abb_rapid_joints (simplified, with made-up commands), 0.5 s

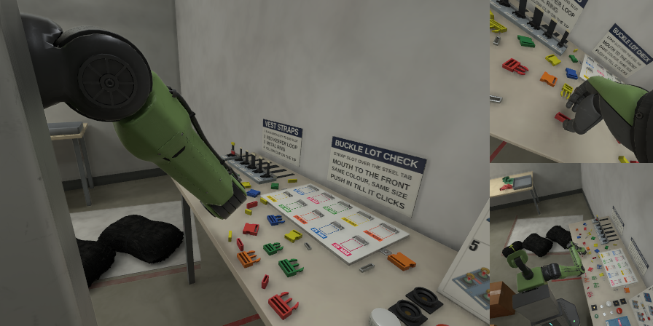R joints 11 39 93 -109 91, 425 -496 44, -1 -1 -100, -18 -98 1, 24, tips 15 27 124, 23 66 125, 6 67 125, -10 40 66. Torso joints 705. Base. Camera -291 -135 439, 78 -54 -32, -57 -82 1
MoveAbsJ [11.0,38.5,93.5,-108.9,91.1], v10, fine, tool0;
g_MoveTo 24.4;
Set_thumb [14.6,27.0,124.4];
Set_index [23.5,66.3,125.1];
Set_middle [6.1,66.6,125.5];
Set_ring [-9.8,40.1,66.2];
Set_torso [704.9];
Set_base [0.0,0.0,0.0];

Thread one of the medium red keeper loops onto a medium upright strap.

MoveAbsJ [9.9,37.6,91.7,-105.5,91.8], v40, fine, tool0;
Set_thumb [14.6,26.8,124.5];
Set_index [23.5,66.1,126.0];
Set_middle [6.1,66.7,125.8];
Set_ring [-9.7,40.1,66.3];
Set_base [-0.2,0.0,0.0];
